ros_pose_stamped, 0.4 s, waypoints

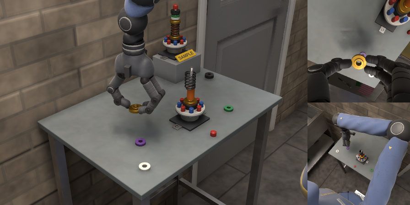R 626 236 110, 1 -1 -100, -94 -34 -1, 32, tips 0 -29 159, 15 26 160, -15 25 160. Camera -57 929 686, 57 -65 -50, -75 -66 -1
pose: {position: {x: 0.6264, y: 0.2359, z: 0.1099}, orientation: {x: -0.818, y: 0.575, z: -0.007, w: 0.001}}
gripper: {position: 0.0315}
thumb: {thumb_x: 0.0000, thumb_y: -0.0285, thumb_z: 0.1588}
index: {index_x: 0.0152, index_y: 0.0257, index_z: 0.1599}
middle: {middle_x: -0.0152, middle_y: 0.0252, middle_z: 0.1598}

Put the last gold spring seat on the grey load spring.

pose: {position: {x: 0.5863, y: 0.1019, z: 0.1976}, orientation: {x: -0.818, y: 0.575, z: -0.005, w: -0.005}}
gripper: {position: 0.0170}
thumb: {thumb_x: 0.0000, thumb_y: -0.0234, thumb_z: 0.1566}
index: {index_x: 0.0152, index_y: 0.0210, index_z: 0.1580}
middle: {middle_x: -0.0152, middle_y: 0.0222, middle_z: 0.1589}
